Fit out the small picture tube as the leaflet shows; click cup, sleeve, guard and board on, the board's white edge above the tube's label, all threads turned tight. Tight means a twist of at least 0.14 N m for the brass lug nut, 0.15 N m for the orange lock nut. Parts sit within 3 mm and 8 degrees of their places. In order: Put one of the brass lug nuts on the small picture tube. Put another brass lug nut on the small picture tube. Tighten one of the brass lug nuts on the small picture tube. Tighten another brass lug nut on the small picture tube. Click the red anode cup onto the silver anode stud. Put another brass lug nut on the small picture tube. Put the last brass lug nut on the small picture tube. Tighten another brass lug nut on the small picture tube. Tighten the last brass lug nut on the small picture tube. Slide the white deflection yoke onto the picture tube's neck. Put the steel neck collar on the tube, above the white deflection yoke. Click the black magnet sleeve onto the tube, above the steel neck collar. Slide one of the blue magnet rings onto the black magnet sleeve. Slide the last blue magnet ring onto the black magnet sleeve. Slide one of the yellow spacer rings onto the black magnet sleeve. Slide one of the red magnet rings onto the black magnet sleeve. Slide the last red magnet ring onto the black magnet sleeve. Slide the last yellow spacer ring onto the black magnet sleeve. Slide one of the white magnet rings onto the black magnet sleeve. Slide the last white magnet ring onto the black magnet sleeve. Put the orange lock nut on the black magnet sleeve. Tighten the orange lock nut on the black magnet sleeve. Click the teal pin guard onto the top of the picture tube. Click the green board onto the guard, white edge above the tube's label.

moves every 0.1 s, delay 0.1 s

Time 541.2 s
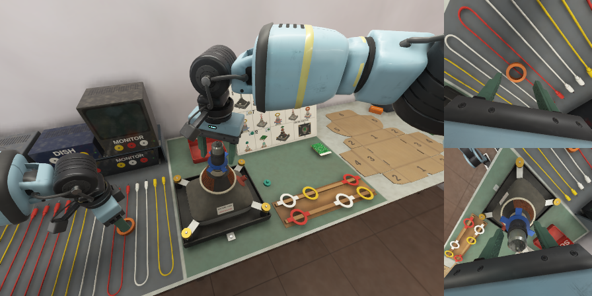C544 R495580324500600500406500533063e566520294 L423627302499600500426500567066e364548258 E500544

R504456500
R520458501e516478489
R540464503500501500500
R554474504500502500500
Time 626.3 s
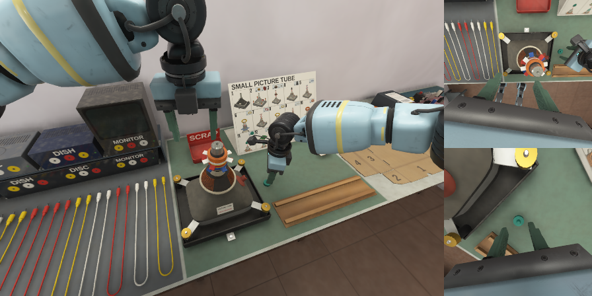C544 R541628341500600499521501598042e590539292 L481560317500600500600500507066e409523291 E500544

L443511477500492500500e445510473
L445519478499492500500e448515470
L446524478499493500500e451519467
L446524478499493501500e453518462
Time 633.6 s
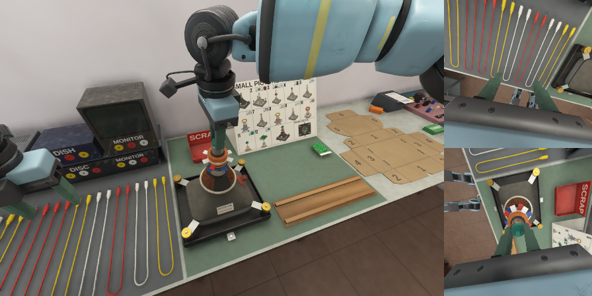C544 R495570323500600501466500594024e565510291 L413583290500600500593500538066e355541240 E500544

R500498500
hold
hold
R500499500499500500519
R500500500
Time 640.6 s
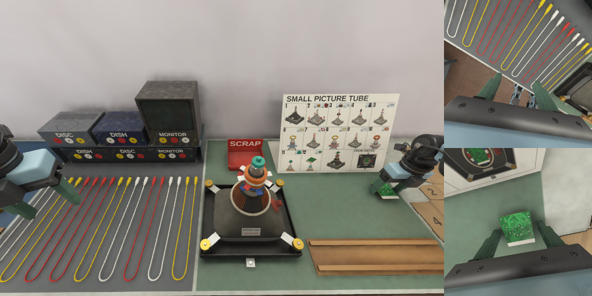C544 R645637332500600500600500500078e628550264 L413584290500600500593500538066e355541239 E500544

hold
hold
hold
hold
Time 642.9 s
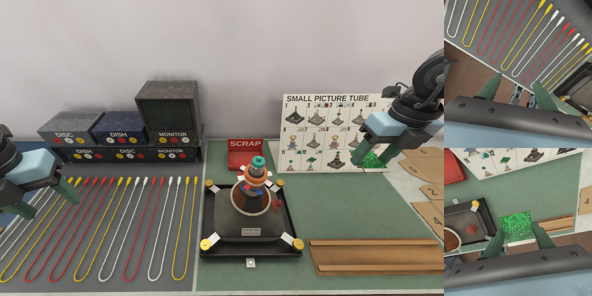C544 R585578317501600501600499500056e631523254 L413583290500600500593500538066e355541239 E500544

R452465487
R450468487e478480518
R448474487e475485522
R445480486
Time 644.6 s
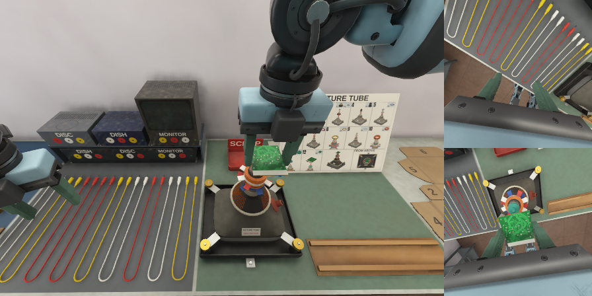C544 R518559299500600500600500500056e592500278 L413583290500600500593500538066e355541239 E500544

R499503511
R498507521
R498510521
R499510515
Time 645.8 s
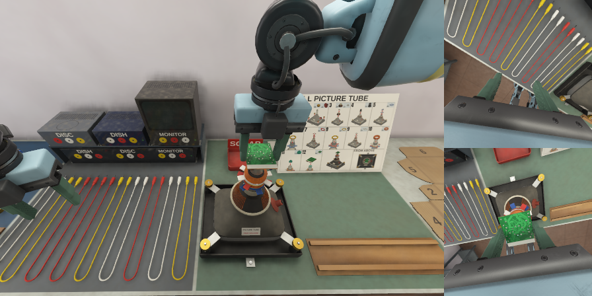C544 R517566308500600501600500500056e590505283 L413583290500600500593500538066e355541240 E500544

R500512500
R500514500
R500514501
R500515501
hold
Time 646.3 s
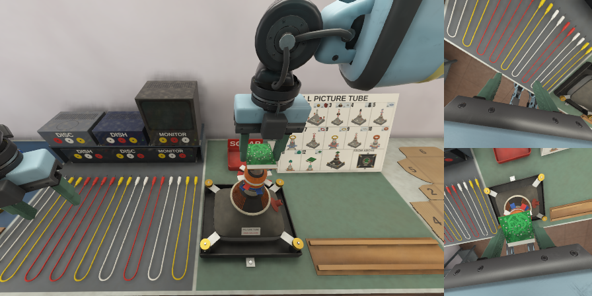C544 R517566308500600500600500500056e590505283 L413583290500600500593500538066e355541240 E500544

hold
R500512501
R500509501
R500506501
R500503501
R500500501
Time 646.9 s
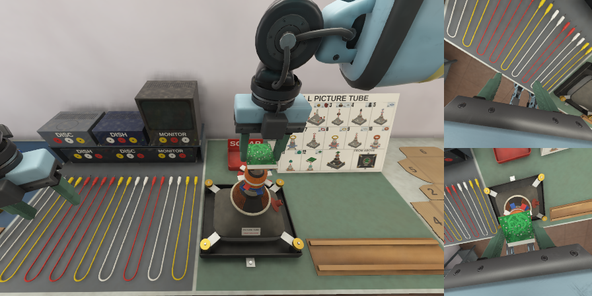C544 R517566308500600500600500500056e590505283 L413583290500600500593500538066e355541240 E500544

R500497501
hold
hold
R500498500500500500521
R500499500
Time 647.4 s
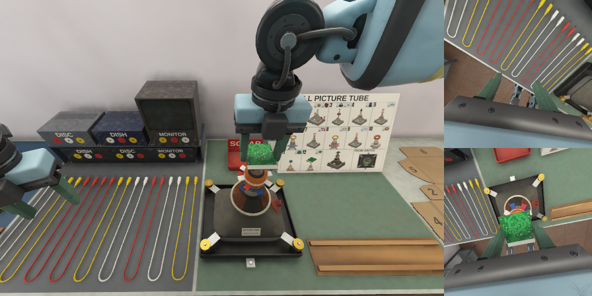C544 R517566308500600500600500500056e590505282 L413583290500600500593500538066e355541239 E500544

R500500500
hold
hold
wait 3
R503484500500503500500e500490494
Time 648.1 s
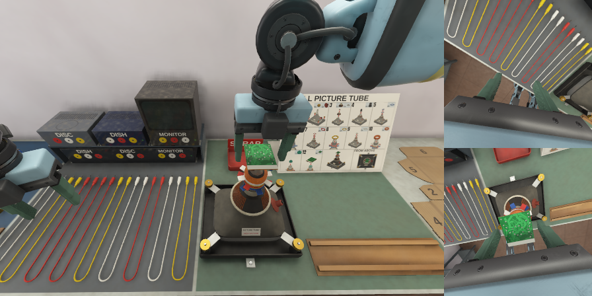C544 R517566308500600500600500500077e590505282 L413583290500600500593500538066e355541239 E500544

R509470501500506500500
R529476502500510500500
R549492504499512500500
R558502505499513500500
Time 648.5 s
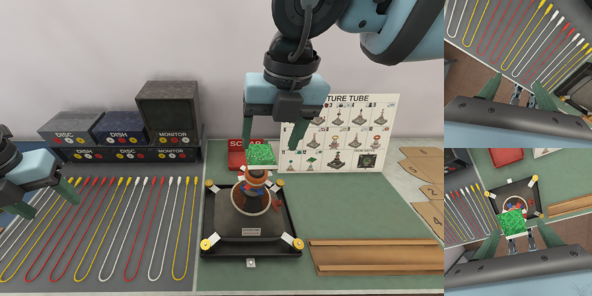C544 R523557308500600500600500491077e595502278 L413583290501600500593499538066e355541239 E500544

R559505505500514500500e542510476
R557507505500514499500e539510474
R556508505500514499500e537516475
R557510505500514499500e535527479
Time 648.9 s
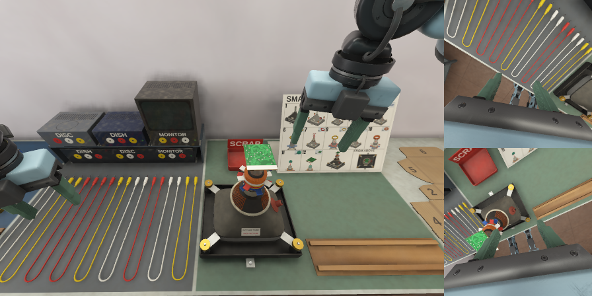C544 R548559310500600500596500471077e613507268 L413584290500600500593500538066e355541239 E500544

R558511505500514500500e533528477
R557511505500513500500e528522475
R553509504500513499500e522516476
R543507503500511499500e515512482
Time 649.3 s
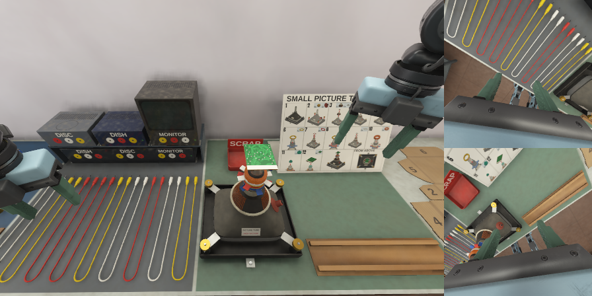C544 R573563313499600500588501452077e627517257 L413583290500600500593500538066e355541239 E500544

R532506503500507499500e510508487
R517503502500504500500e505504493
Re501502499
R500500500
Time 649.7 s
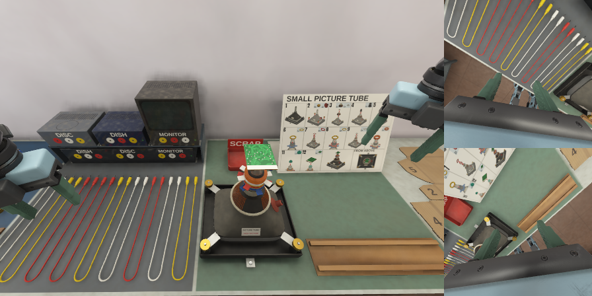C544 R588566314499600500581500441077e632521251 L413583290500600500593500538066e355541239 E500544

hold
hold
hold
hold
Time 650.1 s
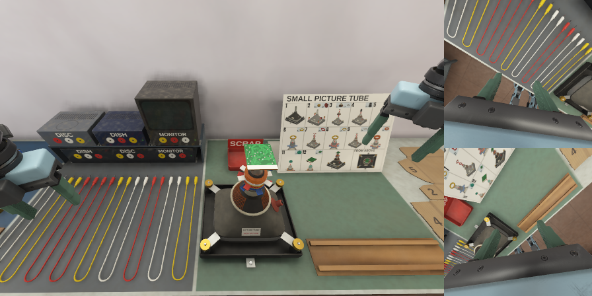C544 R588566314500600500581500441077e632522251 L413583290500600500593500538066e355541239 E500544

hold
hold
hold
hold
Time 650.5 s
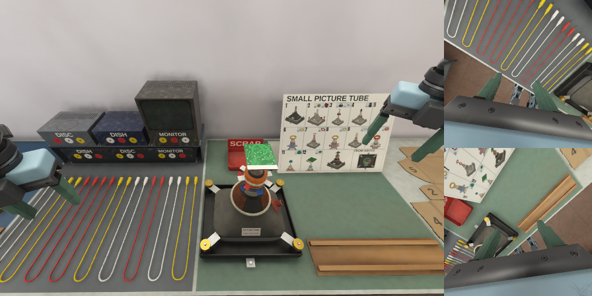C544 R588566314500600500581500441077e632522251 L413583290500600500593500538066e355541239 E500544

done
